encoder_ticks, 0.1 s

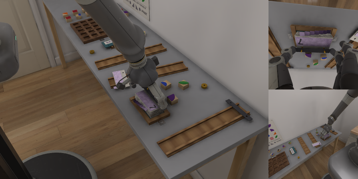R joints 49 48 30 114 -49 15 -90, 578 -179 67, 28 7 -96, -15 99 3, 114, tips 0 -70 176, 30 95 176, 0 68 179, -30 94 176. Torso joints 886. Camera 297 -844 723, 23 72 -66, 93 -36 -7
2610,2591,2384,3346,1496,2224,1022,114,0,-70,176,30,95,176,0,68,179,-30,94,176,886

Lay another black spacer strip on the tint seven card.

2608,2590,2382,3348,1495,2221,1025,99,0,-57,177,30,95,176,0,48,179,-30,94,176,886
